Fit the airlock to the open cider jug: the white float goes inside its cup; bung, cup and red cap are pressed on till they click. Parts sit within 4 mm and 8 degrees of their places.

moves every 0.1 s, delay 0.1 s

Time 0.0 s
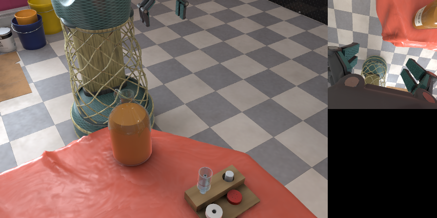C541 R499602474501600499410500457112e410488533

hold
B503500501
B512500502
B523500504
B534500506
B544500509
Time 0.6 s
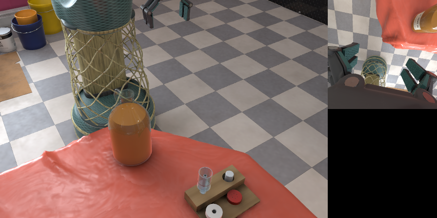C541 R505602467501600499410500456112e415488525

B552501510
B558501511
B561501510
B563501510
B561500510
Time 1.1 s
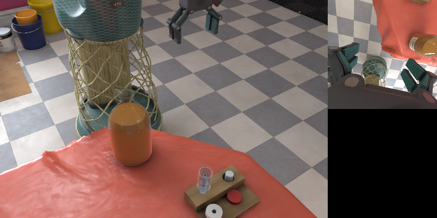C541 R526603443501600499412500453112e434488497

B558500510
B552501511
B544500509
B534500505
B523500505
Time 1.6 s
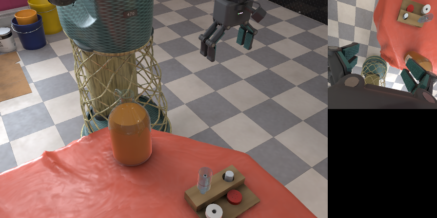C541 R544603423501600500413500450112e450488474

B511500503
hold
hold
hold
hold
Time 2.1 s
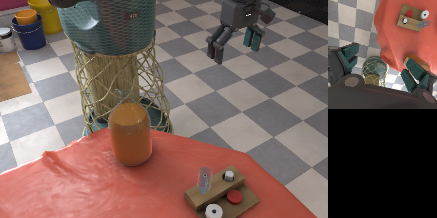C541 R546602421501600499414500449112e452488472

hold
hold
hold
hold
R500514489500500500460
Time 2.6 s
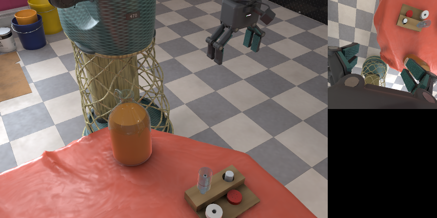C541 R546602421501600499414500449112e452488472

R500528478500500500460
R501537470500500500460
R500540467500500500460
R500541468500499500468
R500541467
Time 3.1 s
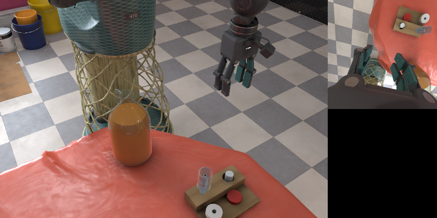C541 R546621406500600500414500449049e458500459

R501542466
R500542467e510532472
R500541468e509533472
R500541467
R500541467499499500500
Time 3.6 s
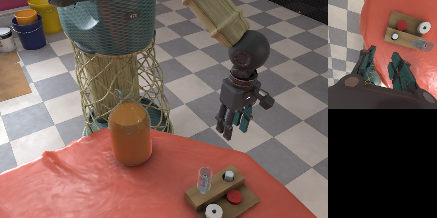C541 R545645387500600500414501449044e464518443

R500541467
R501536471
R500529477
R500515487
R500504496
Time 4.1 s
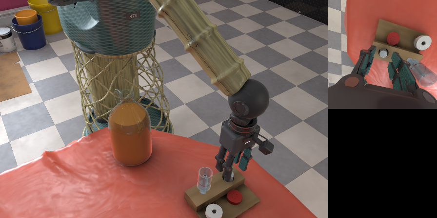C541 R545662374500600500415500448044e468534434

R500499500500500500500
hold
hold
R500507501
R500513502499499500500
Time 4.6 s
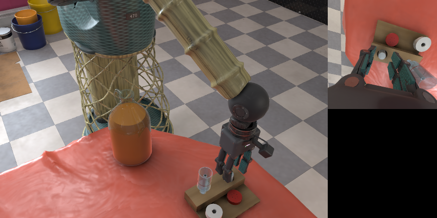C541 R545663374500600500415500448044e468535434

R500513501
R500507500
hold
hold
R500499501500500500472
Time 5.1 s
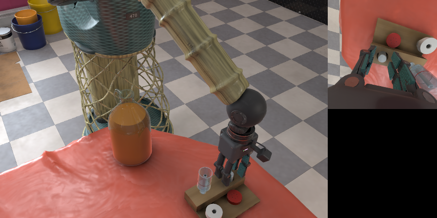C541 R545667374500600499415500447044e469537433

hold
R500500500
hold
hold
R500500500500500500496
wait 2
R500481500
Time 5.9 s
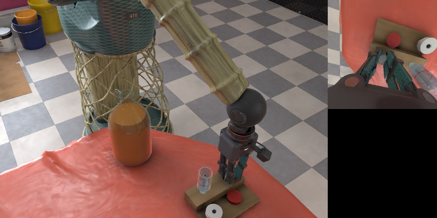C541 R545667374500600500415500447019e469537433

R500461500e489479506
R499447500
R497446498
R493448491
R488455485
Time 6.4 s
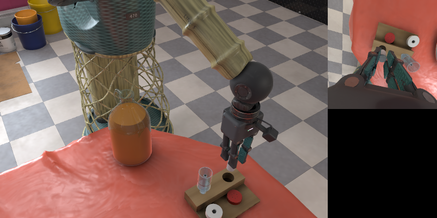C541 R544644373500600499415500447019e462523438

R479473475
R472491467
R473504467e481511482
R478508473e485512484
R487505485e493506492
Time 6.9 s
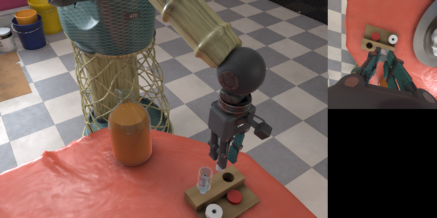C541 R532635358500600500415500447019e452525432

hold
hold
hold
R495501508
R490502515
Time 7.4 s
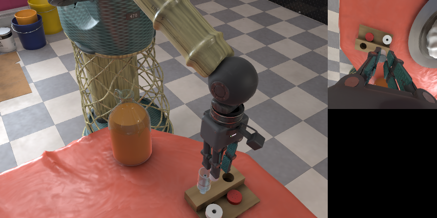C541 R529636356500600500415500447019e451524432

R490502515
R493505511
R497511506
R499514502
R500517500
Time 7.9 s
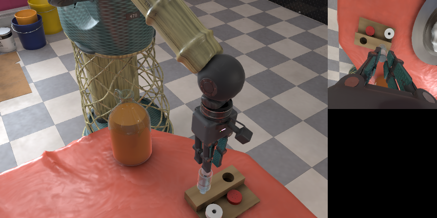C541 R526640362500600500415500447019e450521433

R500520500
R500517500
R500511500500500500517
R500505501
hold
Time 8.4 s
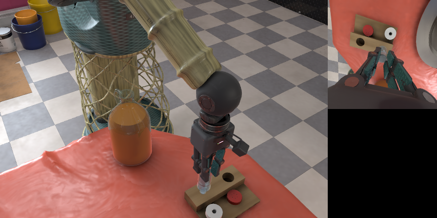C541 R526648362500600500415500447031e451525431

hold
hold
hold
R505493488500500500524
R509488476
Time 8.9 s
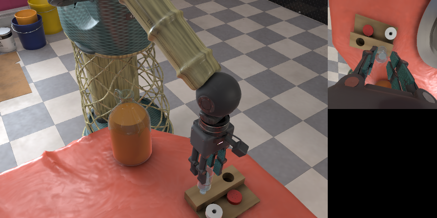C541 R526648362500600500415500447036e452526430

R511498471
R510515474
R508532480
R505541487
R502538493e506528489
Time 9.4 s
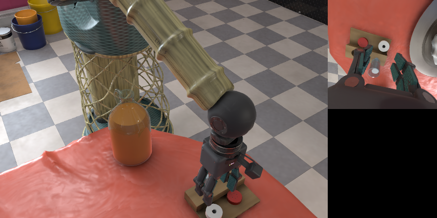C541 R531654348500600500415500447060e458542424

R501529497
R500516499
R500505501
hold
hold
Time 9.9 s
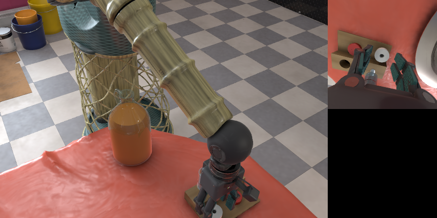C541 R531665347500600500415500447060e458547422

hold
hold
R501508500
R501515500
R501514500
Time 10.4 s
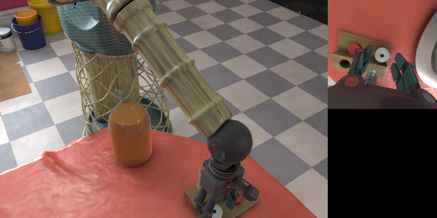C541 R531667347500600500415500447060e459549422

R501506500
R500501501
hold
R500501500500500500467
hold
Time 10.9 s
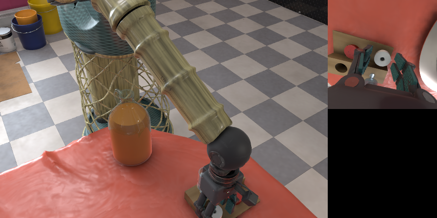C541 R531670347500600500415500447060e460551421

hold
R500499501
hold
hold
R499482501500500500490
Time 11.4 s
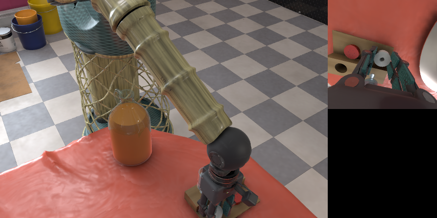C541 R531670347500600500415500447038e459550421

R498464502
R496451504
R493449508
R489451511e482463511
R485453515e478462512
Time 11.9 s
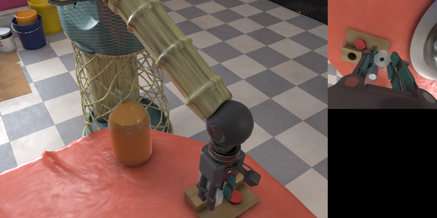C541 R529649350500600499415500447038e453533427

R481454519
R478456522
R475461525
R472464527
R470468529
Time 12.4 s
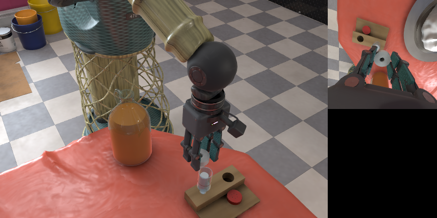C541 R517626361500600499415500447038e439510437

R469471531
R467475533e466469522
R466478534
R464483535
R464486535
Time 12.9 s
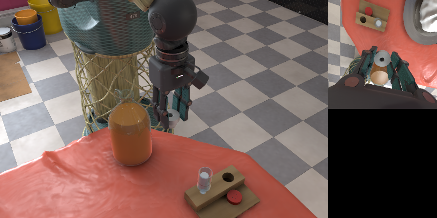C541 R500612379501600499415500447038e421492451

R464491536
R463495536e468481523
R468499531e472486518
R475501524
R487501513
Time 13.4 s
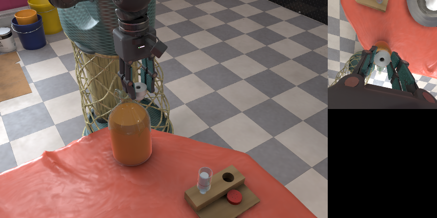C541 R481608397501600499415500447038e405483464

hold
R500501500
hold
R499500502
R495503507
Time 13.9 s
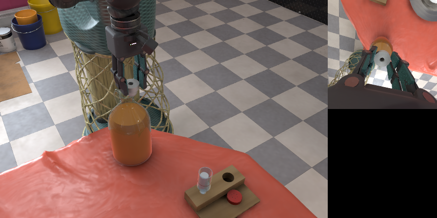C541 R479609399500600500415500447038e404482464

R491506512
R490507513
R492506511
R496506507
R499506502
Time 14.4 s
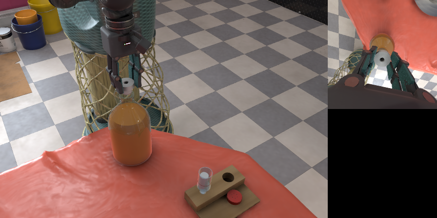C541 R475612405500600500415500447038e403481467

R500508500
R500509500
R500506501
hold
hold
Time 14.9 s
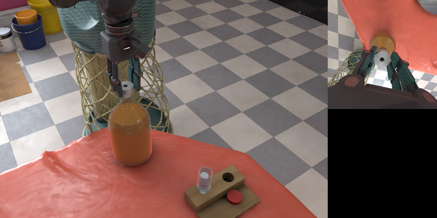C541 R475615405500600499415500447038e404481466

R500508500
R500511500501500500512
R501512500
hold
hold
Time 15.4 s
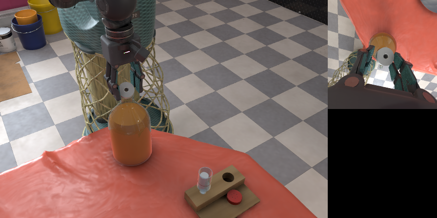C541 R475619405500600500415500447051e405482464

R500496501
R500489500
R500482500
R500485501e493497506
Re496499501
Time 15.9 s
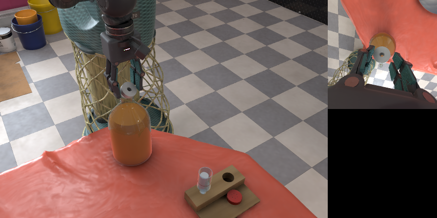C541 R475613405500600500415500447051e402481467

hold
R500501500500500500472
R500500501
hold
hold
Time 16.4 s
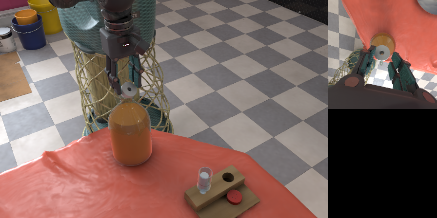C541 R475612405500600500415500447027e402481467

R501504499500500500497
R501509499
R502515499
R502520499
R503525499
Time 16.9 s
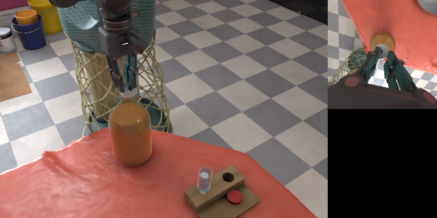C541 R474612406500600500415500447022e402481466

R503529498
R502533498501500501496
R502533498501500501508
R502503496501500500500
R502503495500500501506
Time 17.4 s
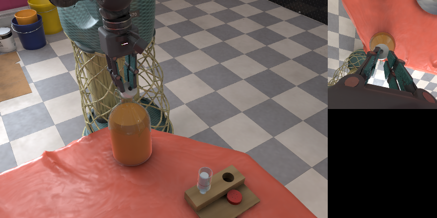C541 R474613406501600500415501447024e401481467

R502505497500500501510
hold
R501506498
R499504498499501500490
hold
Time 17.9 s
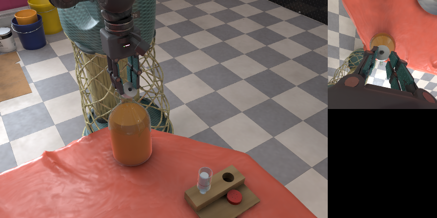C541 R475613405501600501415501447032e403481466

R498502500499500500500
R500506498500500500497
hold
R502503498
R502501498499499500540
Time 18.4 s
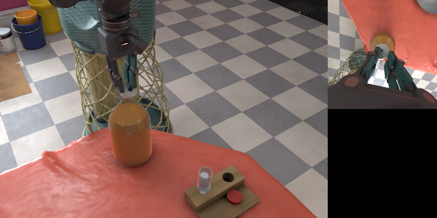C541 R474612405501600500415501448023e402481467

R502501499499499500540
R501502500499500500538
R500500500
hold
R500493500
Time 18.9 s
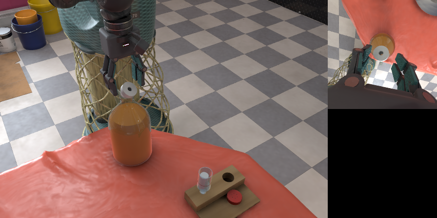C541 R475612405501600499415501447065e402481467

R500487500
R500489501
hold
hold
R501500500
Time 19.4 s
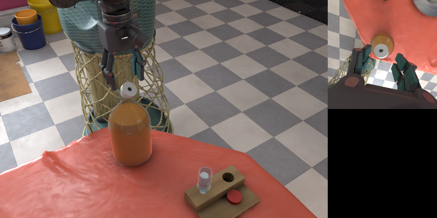C541 R474609405501600499415501447065e401480469

hold
hold
R500500500
hold
hold
R500499501
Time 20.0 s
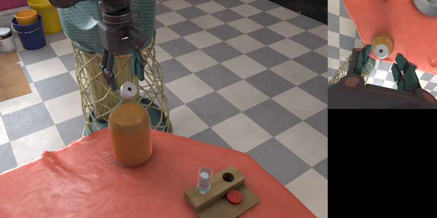C541 R474608405501600499415501447065e401480469

hold
hold
R502502499504500507495
R504503498508500513500
R508504496509500515500e537510484
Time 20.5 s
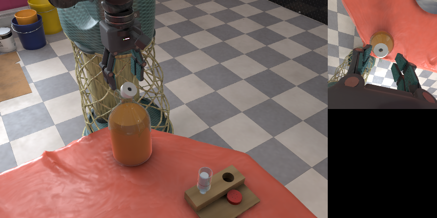C541 R475609404492600505415496447060e408481467

R509505496508500515500e539512483
R508505496508500515500e541514484
R508505496508500515500
R508504496508500515500
R507503497509500515500
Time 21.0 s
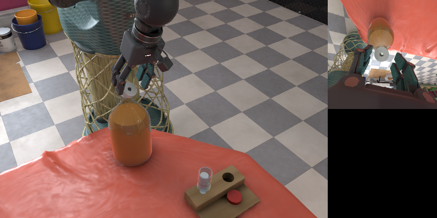C541 R479611402464591521419481445060e429489458

R505502498509501514500
R504502498508501513500
R502501499504500509500
hold
hold
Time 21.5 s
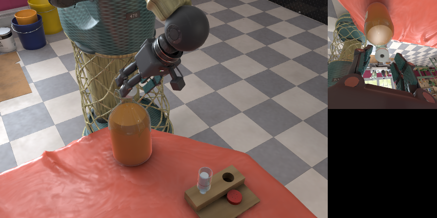C541 R481612401449580530423472443060e442496454

R500500501
hold
hold
R500500500
hold
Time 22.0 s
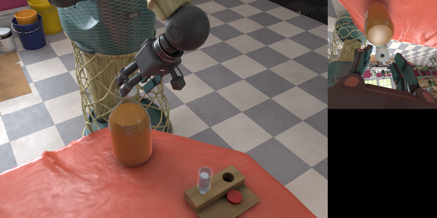C541 R481612401449580530423472443060e442496454

R500501500
hold
hold
hold
R496506503
R492512505
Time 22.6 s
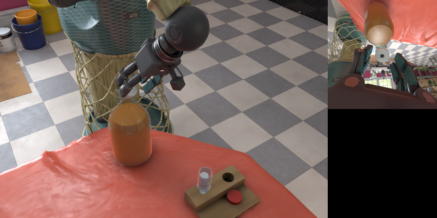C541 R481613401449580530423472443060e442496454

R493510504
R496505503
R499502502
hold
R500500500501500500468
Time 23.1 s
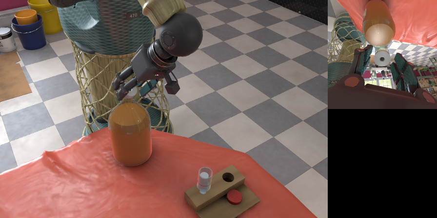C541 R478617403449580530423472443060e442496453

hold
R500500500500500500500
hold
hold
hold
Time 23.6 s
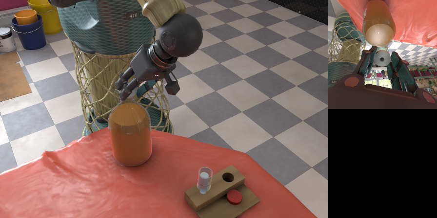C541 R478617403449580531423472443038e442496453

hold
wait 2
R501495500499500499500
R501491500498500497500
R500488500496501493500
R499487500493502490500
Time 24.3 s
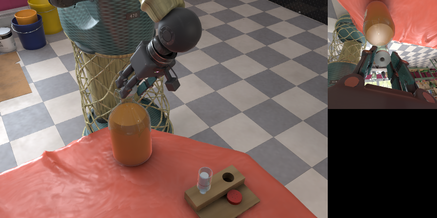C541 R479614402453584528421474444038e438493455

R499487498492503487500
R501488496491503485500e463483511
R501493494490502484500e462485509
R500497493489502484500e465487509
R500499494490503485500e467489509
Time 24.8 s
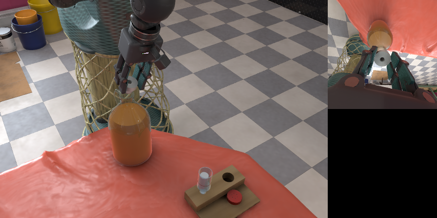C541 R479609400479597513413488452038e420485461

R499500495491503485500e468492509
R498500497491502487500e470493509
R498499499493502489500
R499499500496501494500
hold
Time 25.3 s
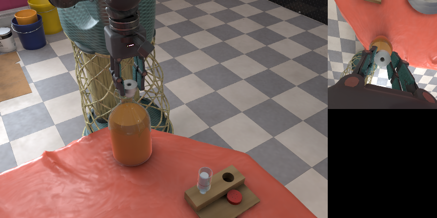C541 R478609398500600500410500456038e406481465

hold
hold
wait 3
R500500500
hold
hold
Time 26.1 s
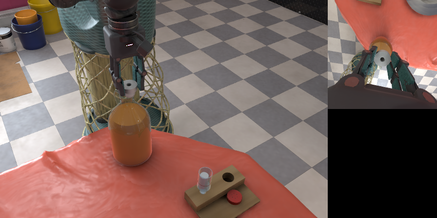C541 R478609398500600500410500456038e406481465

hold
R496502508
R493506516
R493506516
R495506512
R497506507
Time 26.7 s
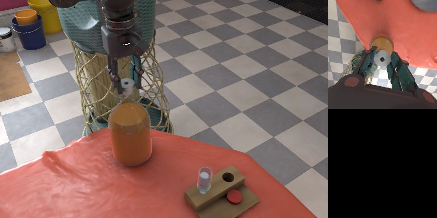C541 R475611404500600499410500456038e405480468

R499506503
R500508501
R500510501
R500506500
hold
